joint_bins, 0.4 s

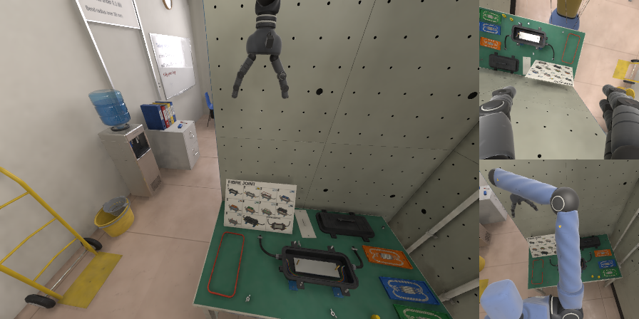R joints 141 7 -121 79 -83 57 51, 757 25 796, -6 2 -100, -16 99 3, 152, tips 0 -92 177, 15 90 178, -15 90 178. Torso joints 892. Base. Camera 144 10 925, 81 12 -57, 14 -99 0

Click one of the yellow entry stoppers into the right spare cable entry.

112 149 136 142 130 109 110 255 128 128 128 128 128 128 128 128 128 128 128 128 128
